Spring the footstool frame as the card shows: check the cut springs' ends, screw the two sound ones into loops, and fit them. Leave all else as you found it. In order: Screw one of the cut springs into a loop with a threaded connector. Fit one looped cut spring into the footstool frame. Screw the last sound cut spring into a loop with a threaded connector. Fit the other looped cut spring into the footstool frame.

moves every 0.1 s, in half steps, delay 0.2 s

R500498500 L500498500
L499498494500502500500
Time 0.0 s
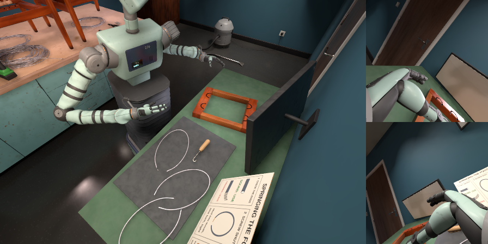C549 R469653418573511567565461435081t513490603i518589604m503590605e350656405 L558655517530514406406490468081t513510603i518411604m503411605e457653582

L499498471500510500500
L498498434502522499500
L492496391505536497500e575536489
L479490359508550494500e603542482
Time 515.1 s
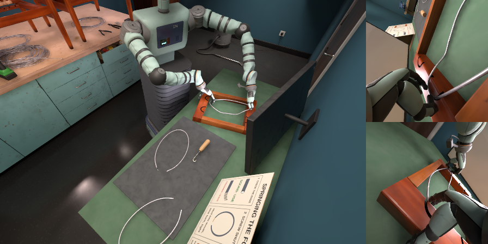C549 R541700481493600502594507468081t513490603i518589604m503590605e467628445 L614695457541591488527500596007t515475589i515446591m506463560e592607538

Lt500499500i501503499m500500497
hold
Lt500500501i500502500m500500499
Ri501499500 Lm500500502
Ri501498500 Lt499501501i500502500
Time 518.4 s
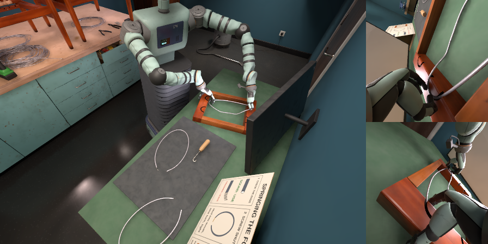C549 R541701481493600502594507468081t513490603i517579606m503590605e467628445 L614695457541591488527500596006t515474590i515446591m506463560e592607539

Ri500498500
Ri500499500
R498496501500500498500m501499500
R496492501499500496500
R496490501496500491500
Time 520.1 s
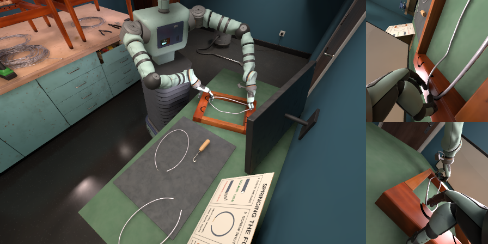C549 R540696482515599494593484468078t513493604i518580607m504586605e459633443 L614695457541591488527500596006t515474590i515446591m506463560e592607539

R495492503498500491500i500501500
R496492501498500491500i500504498m500498500
R496494501496500493500
R495494503498500493500i500502499e498500500
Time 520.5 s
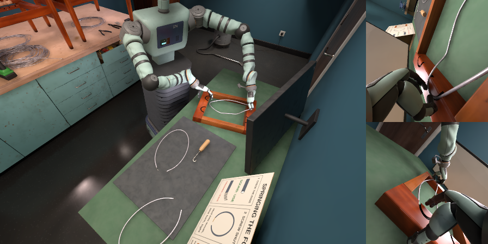C549 R539695482522597493592477469075t513495604i517580607m504584605e457635443 L614695457541591488527500596006t515474590i515446591m506463560e592607539

hold
Ri500504498
R500498500
hold
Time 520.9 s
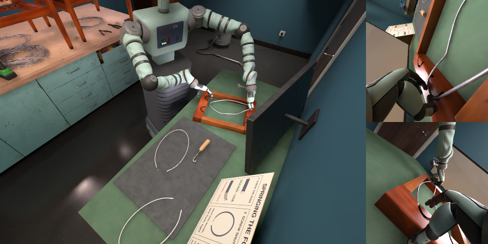C549 R539694482526596491591473469074t513495604i517579607m504583605e456636443 L614695457541591488527500596006t515474590i515446591m506463560e592607539

hold
R501498494502500507500t500499500i500505498m500502500
R504500491504500515500t500498500i500507498m500503500
R505500489506500518500t500497500i500508498m500504500
R505500489506500518500i501506498m500502500
R504502491505500520500t500498499i501505498m500503500
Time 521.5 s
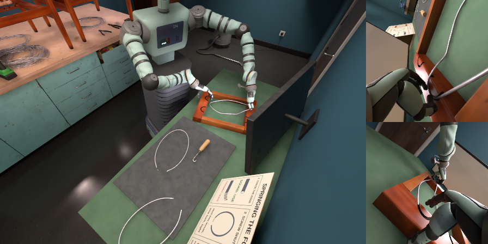C549 R540695481520598493592479468076t513494604i517581607m504584605e457634442 L614695457541591488527500596006t515474590i515446591m506463560e592607539

R504504491507500520500
R504504493507500520500t500498499i500503499m500503500
R504504493507500520500
R503506495506500518500
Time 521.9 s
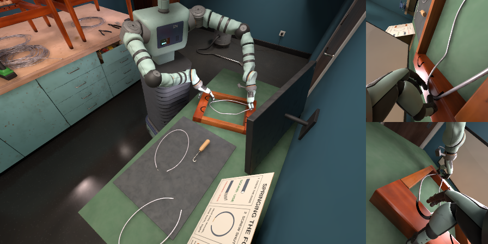C549 R540696479505600498594494468081t513492604i518587604m504588605e462628442 L614695457541591488527500596006t515474590i515446591m506463560e592607539

R503504497504500515500
R502504499505500514500
R502504500505500514500
R500502500503500511500
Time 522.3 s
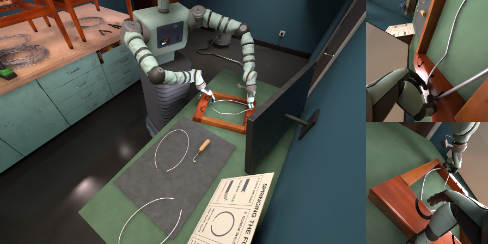C549 R541698478491600503594509468081t513490603i518589604m504590605e466624443 L614695457541591488527500596006t515474590i515446591m506463560e592607539

R500498500502500507500e514488503
R500498500502500507500 L495504503
R500500500
R498498500501500502500
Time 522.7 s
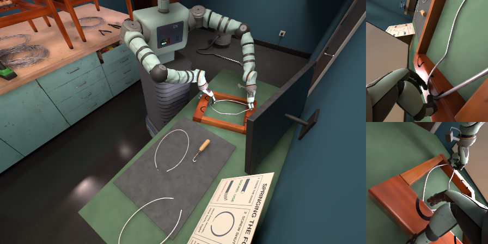C549 R541699478483598506593518468081t513490603i518589604m504590605e470622444 L614695457541591488527500596007t515474590i515446591m506463560e592607539

R498498501t500502501i500498501m500498500
R497498503500500502500
R495498505t500505501i500496501m500496500
R495498505501500502500t500505501i500497501
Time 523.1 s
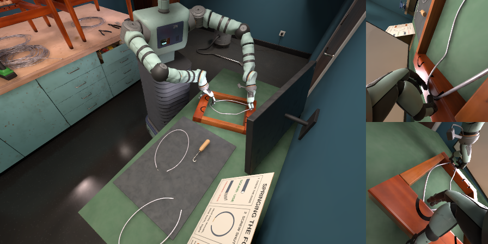C549 R541699478480598507593521469081t513489603i518589604m504589605e471622444 L614695457541591488527500596007t515474590i515447591m506463560e592607539

R494498507501500504500t500505501i500497500m500497500
R494496507i500498500m500498500
R492498506501500502500t500503501i500498500m500497500
R492498506501500502500t500505501i500498501
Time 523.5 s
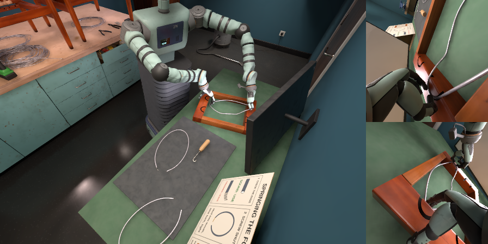C549 R540699479478597507592523469079t513494604i518585605m504586605e471621445 L614695457541591488527500596007t515474590i515447591m506463560e592607539

R495498505501500502500t500510501i500494501m500497500
R495496503501500502500t500502500i500497500m500498500
Rt500507501i500493501m500496501
R498498501t500495499i500500499m500500501
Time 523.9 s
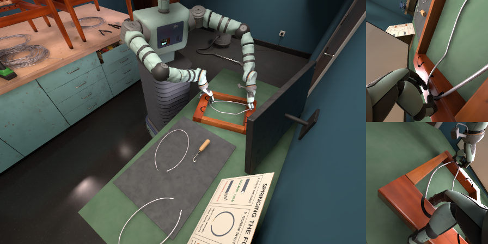C549 R539699480476597508592525469071t513499605i518583606m504583605e471621445 L614695457541591488527500596007t515474590i515447591m506463560e592607539

Rm500501500
Rt500494499
hold
Rt500499500
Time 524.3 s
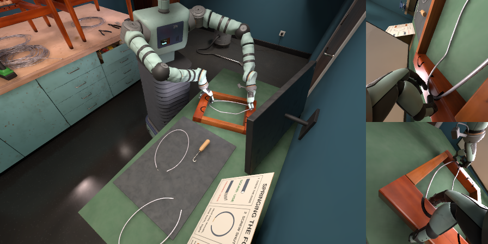C549 R539699480476597508591526469070t513499605i518582605m504581606e472621445 L614695457541591488527500596007t515474590i515447591m506463560e592607539

Ri500499501m499500500
R498496500501500504500t500499500i500500501m499501500
R498492500504500509500t500499500i500499501
R500488502503500511500t500498500i500501501m500502500
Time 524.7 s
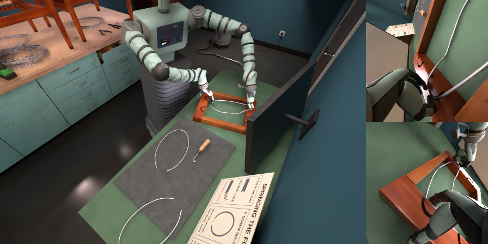C549 R539699480476597508591526469074t513496605i518583605m504582605e472621445 L614695457541591488527500596007t515474590i515447591m506463560e592607539

R500486502503500513500t500499500i500500501
R500488500505500514500t500498500i500501500m500503500
R500488502505500514500t500499500i500499500
R500486500504500515500m500500501
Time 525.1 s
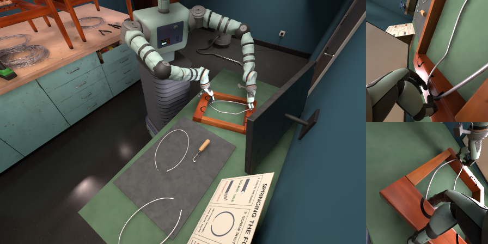C549 R539697481467594510589534470078t513495604i518586605m503585605e474619446 L614695457541591488527500596007t515474590i515447591m506463560e592607539

R502484500506500516500t500501500i500501500m500499500
R504484501506500516500t500502500m500499500
R504484501504500515500t500509502i500498501m500497500
R504484501504500515500t500501500i500499500m500498500
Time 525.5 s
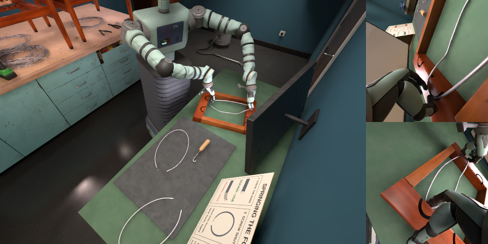C549 R540695481457589514584546471079t512494604i517584606m503586606e477617448 L614695457541591488527500596007t515474590i515447591m506463560e592607539

R504484501506500516500t500505501i500498501
R502482500505500514500t500510501i500494502m500497501
R500482502502500507500t500499500i500499501m500499500
R500484502501500502500t500503500i500495501m500497500
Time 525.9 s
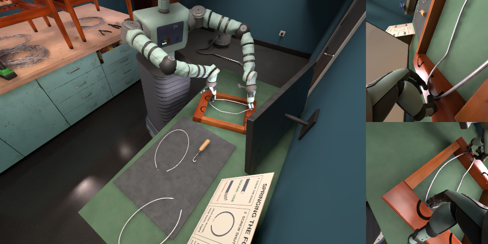C549 R541691481446582518578557473074t513498605i518585605m503584605e481616452 L614695457541591488527500596007t515474590i515447591m506463560e592607539

R498486501501500502500t500493498i500501499m500500499
R498486501t500497499i500499500m500499500
R498486501501500504500t500505500i500495501m500497500
R495488503t500498499i500496500m500501500
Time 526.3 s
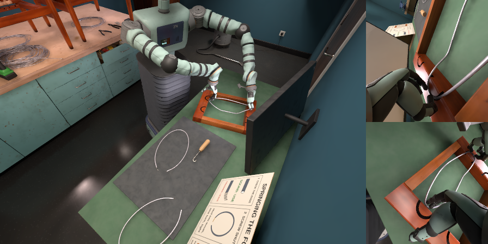C549 R541688481443580520575560474069t513502606i518584606m503581605e483614453 L614695457541591488527500596007t515474590i515447591m506463560e592607539

R493490504500500500500i500497500m500501500
R491492504499500498500t500498500i500498501m500499500
R489494503499500498500t500498500i500495501m500499500
R489496503i500492501
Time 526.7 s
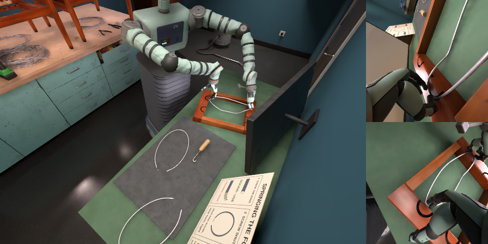C549 R541686482442579520575561474072t512499604i517586604m503581605e483612452 L614695457541591488527500596007t515474590i515447591m506463560e592607539

R489498503500500498500
R486500505499500498500t500503500i500493502m500499500
R486500505499500498500t500509501i500489503m500496500
R489498503t500502500i500490502m500499500
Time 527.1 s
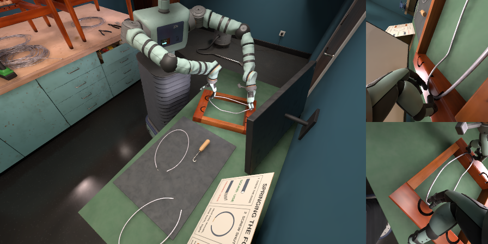C549 R539686482443580519576560474074t512498605i518589603m503580605e482612451 L614695457541591488527500596007t515474590i515447591m506463560e592607539

Rt500497499i500488502m500501500 Lt500501500i499498501m499500502
Rt500495499i500487502 Li499497502
Ri500485503m500502500 Lt500502501i499496502
Ri500484503 Lm500500501
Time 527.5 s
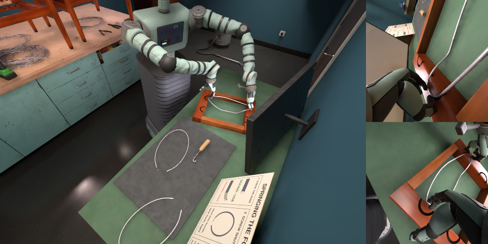C549 R538686483445581518577558473070t512502605i518589603m504579605e481611450 L614695457541591488528500596007t514475590i515448590m506463561e592607539

Ri500483503 Lt501502501i499496502
R498498501i500481503 Li499496502
R504500501i500481502
R509500498i500482502 Lt501501501i499496502
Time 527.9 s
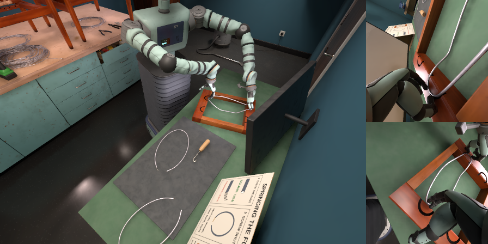C549 R538686483445581518577558473073t512499604i518588604m503580605e481611450 L614695457541591488528500596008t514476590i515446591m505464562e592607539

R509498496
R509502498500502500500i500486501
R507510498500506498500i500502500
R505516497500510498500i500511499 Lt501501501i499496502
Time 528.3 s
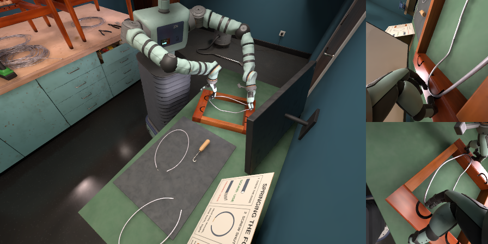C549 R540686482444581519576559473065t512499604i517572606m503580605e482612451 L614695457541591488528500596009t514476590i515446591m505464563e592607539

R505518497500512500500i500512499
R507516498500514500500i500508499
R507514498500514500500
R507512498500514500500
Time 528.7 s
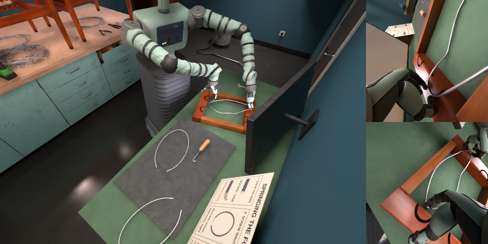C549 R542690481446581523574559468068t513498604i518577606m503580605e483615453 L614695457541591488528500596009t514476590i515445591m505464563e592607539

R507512498500516498500 Li499497503
R511510497499516498500
R515504496497516497500
R518498494497518495500 L498504501t501501501
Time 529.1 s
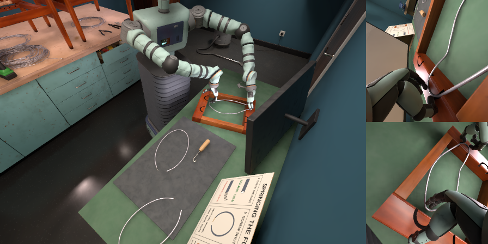C549 R544693481449581529570559460069t513498604i518580605m503580605e484617455 L614695457541591488528500596009t514476590i515445591m505464563e592607539

R520498495497518495500 Li499496502
R514498495499512498500
R505498497499506498500
L498504501
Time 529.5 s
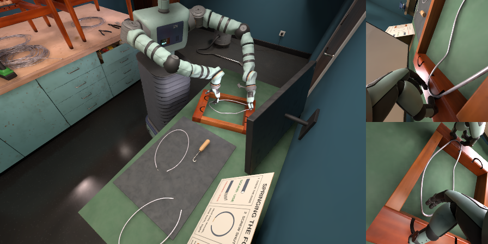C549 R549694480455583534565556450069t513498604i518580605m503580605e486618458 L614695457541591488528500596009t515476591i514445592m505464563e592607539

hold
hold
R492500498502492499500
R483502494503480495500
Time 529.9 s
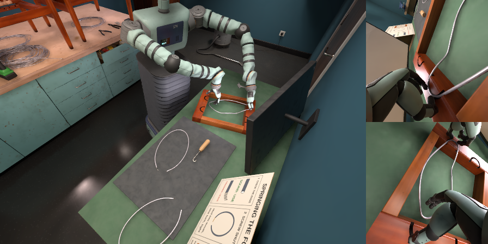C549 R550694480457583535565555447069t513498604i518580605m503580605e486617458 L614695457541591488528500596009t515476591i514445592m505464563e592607539

R480504491504474491500
R478506490506472491500
R481504493506476493500e481506483 Lt500501500
R487502495505482497500e490502491
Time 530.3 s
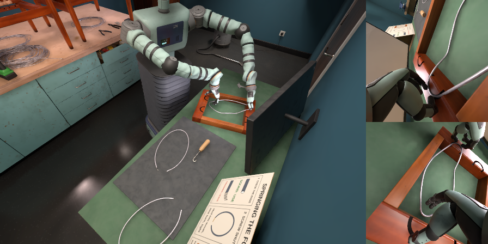C549 R547695479456584531573554457069t513498604i518580605m503580605e482619454 L614695457541591488528500596009t515476591i514445592m505464563e592607539

R491500496504486499500
R492502498504490499500
R492500500504494499500
R489500502
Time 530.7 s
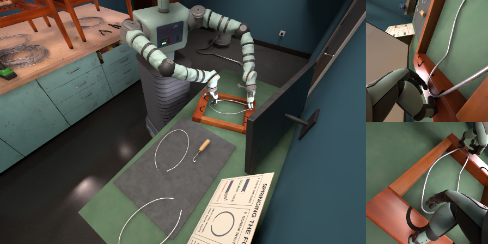C549 R544696477454585527580553471069t513498604i518580605m503580605e479620451 L614695457541591488528500596009t515476591i514445592m505464563e592607539

R489500502
R491500504500500500500
R491500504 Lt500500501i499496501
R491498504m500501500
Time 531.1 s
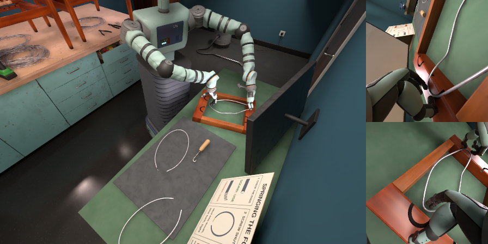C549 R543697477454585527581552475069t513498604i518580605m504580605e477620450 L614695457541591488528500596010t515476591i514445592m505464563e592607539

R490498506
R489500503m500501500
R493496502505498505500 Lt501500500i500498502
R498492500509498513500
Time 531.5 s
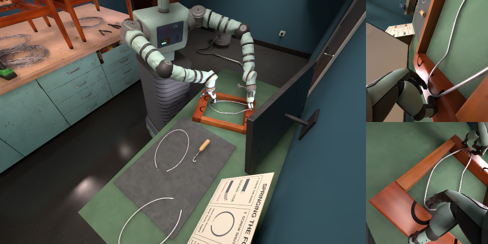C549 R541697478454585527581552474069t513498604i518580605m504581605e477620449 L614695457541591488528500596009t514476590i514444591m505464563e592607539

R502490499513498515500 Lt500498499i500501500m500500499
R505490497513498515500 Lt501495498i501505498m500500498
R503488497513498515500 Lt501493498i501506498m500500497
R503488497513496515500 Lm500500497
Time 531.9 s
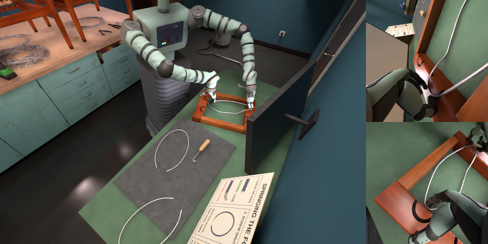C549 R541695478446578532577561480070t513498604i518580605m504582605e479621452 L614695457541591488528500596008t515475590i515445591m505464562e592607539

R503486497511496513500m500498500 Lt500497499m500500497
R500484498512498511500 Li500503500m500500497
R500482498512498509500m500498501 Lt500499499i500502500
R500482498512496509500 Li500501501m500500497
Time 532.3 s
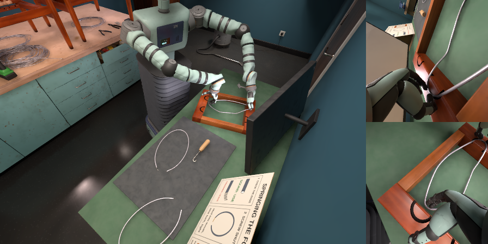C549 R542692478437568538570571488070t513498604i518580605m504581605e483622457 L614696457541591488528500596004t515472590i515447590m505464558e592607539

R500482498512496509500 Lt500502501i500499501m500500499
R500484498512498509500 Lm500500502
R498484500511498507500m499498500 Lm500500504
R496482501508498502500
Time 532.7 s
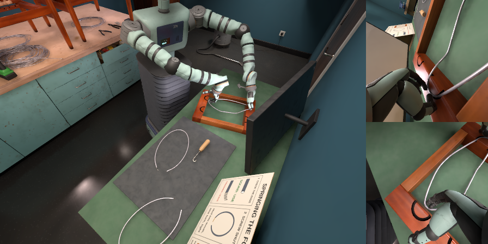C549 R542689477432561542565576496070t513498604i518580605m504581606e487622462 L614696457541591488528500596004t515472589i515447590m505464556e592607539

R496482501506498499500 Lm500500503
R496484501506500499500
R496484501504500499500m500498499
R496484501504500499500m501498499
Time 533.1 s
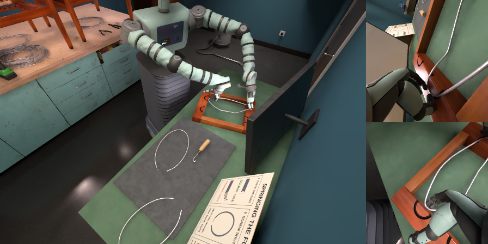C549 R543686477430556545563577502070t513498604i518580605m503581606e489621465 L614696457541591488527500596005t515473590i515447590m505464560e592607539

R496486501504500499500
Rm501499500
hold
hold
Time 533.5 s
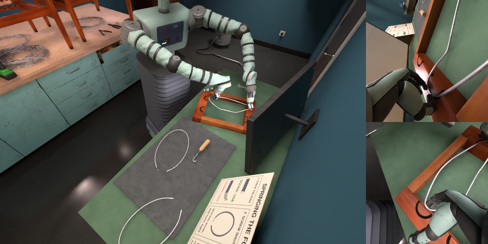C549 R543683477431555547564577505069t513498604i518580605m503580605e488621463 L614696457541591488527500596005t515473590i515447590m505464561e592607539

Rm500500501
hold
R493496502
Rm500499500
hold
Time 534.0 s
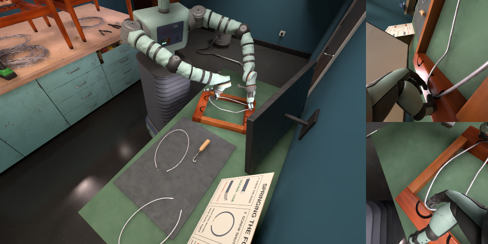C549 R542683477431554547564577505070t513498604i518580605m504581606e487621462 L614696457541591488527500596005t515473590i515447590m505464561e592607539

hold
R493498504 L495496503
R488498507m500498499 L495492503
R484496506498500501500 L493492502
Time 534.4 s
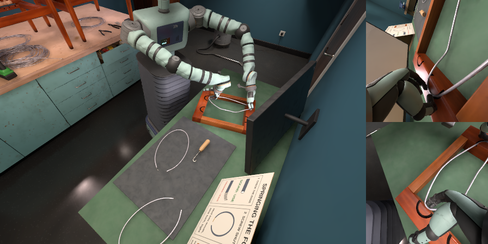C549 R542683477431554547564577505070t513498604i518580605m504581605e487621462 L614695457541591488527500596005t515473590i515447590m505464561e592607539

R484496506 L491494504t500502501i500499501m500500502
R486498509493500502500m499498500 L491498504t500502500
R489498510487498503500m499498501 L493502502
R492498508485498504500 L494504501
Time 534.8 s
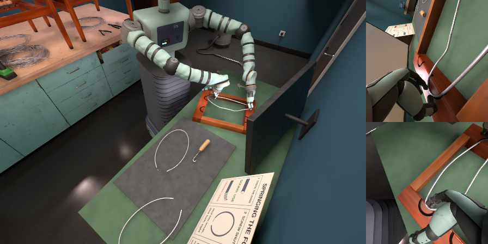C549 R540683479430555546563577503070t513498604i517581605m504581604e485621459 L613695457541591489527500596007t515475591i515446592m505464562e593607540

R489498510485498503500 L493506502i499499500
R489500510484498498500
R489500510483500496500m500496500 Li499498501
R489502510481500493500i501497501e497482487
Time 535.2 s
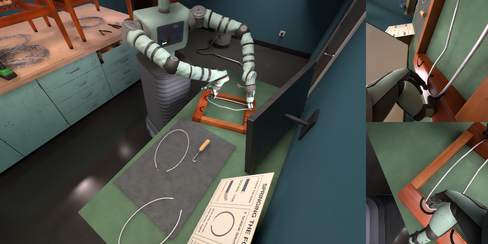C549 R539684480429559538562578495071t513498604i517582605m503582605e485619458 L613695457541591488527500596008t514476590i515446591m505464563e593608540

R489502510481500493500 Lt500501501i499498502
R487502509483500494500
R487504509485500494500
R488504507490500498500m500496500 Li499497502
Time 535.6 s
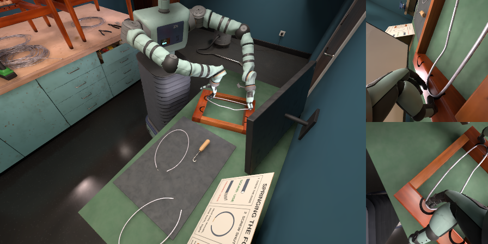C549 R538684482433568529566573484070t513498604i517581605m504581605e484615454 L613695457541591488527500596008t514476590i515446591m505464563e593608540

Lt500501501
Rm499495500
Ri501497500
Li499496502
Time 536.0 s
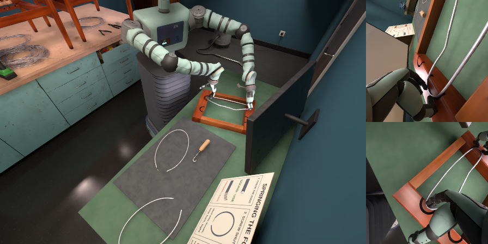C549 R538685483435572525569569479070t513498604i518581605m504581605e483613453 L613695457541591488527500596008t514476590i515446591m505464563e593608540

Rm499495501 Lt501502502
Ri501497501
hold
hold
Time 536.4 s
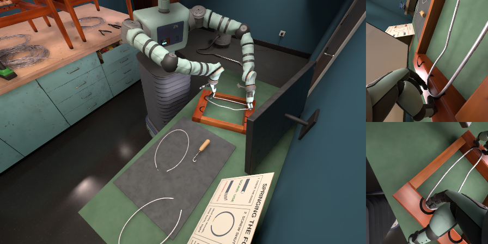C549 R538685483435572525569569479070t513498604i518581605m504580605e483613453 L613695457541591488527500596008t514475590i515446591m505464563e593608540

R493506502 Li499496503
R493508502501500506500i501496501m499496500
R493510502498500508500
R493510502
R493510502502498509500i501499500m499498499
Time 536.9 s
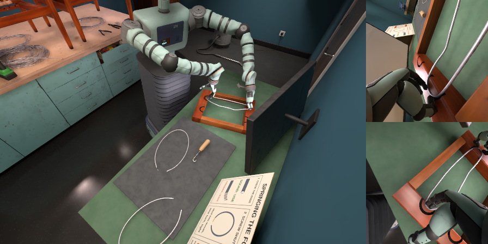C549 R538685483435572525569570479069t513498604i518580605m503579606e483613453 L613695457541591488528500596008t514475591i515446592m505464563e593608540

R493510502i501501500
R493510502502500509500m500500499 Lt501503501i499495502
R493510502502500511500i501504500m500502500
R491508502502498509500m501503500
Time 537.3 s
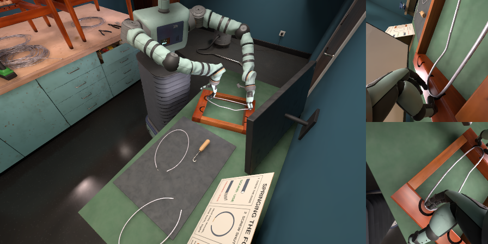C549 R539685482433570524567571478066t513498604i518576606m503577605e485614455 L613695457541591488528500596008t514476591i514446592m505464563e593608540

R491508504i501507499
Ri501508499m500502500
Ri501509499m500502500 Li499495501
Ri501510499
